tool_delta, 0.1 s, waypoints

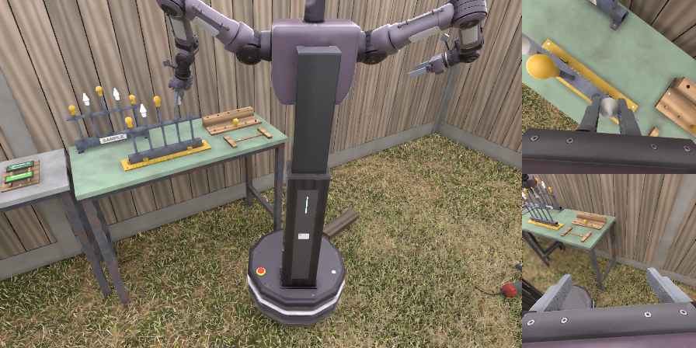R 671 431 1442, -74 49 46, 53 0 85, 110. L -390 563 1460, -32 93 18, 48 0 88, 25. Base. Camera 1615, 0 56 83, 100 0 0

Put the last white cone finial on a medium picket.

R500500500 L509473501503501495476 B499500500
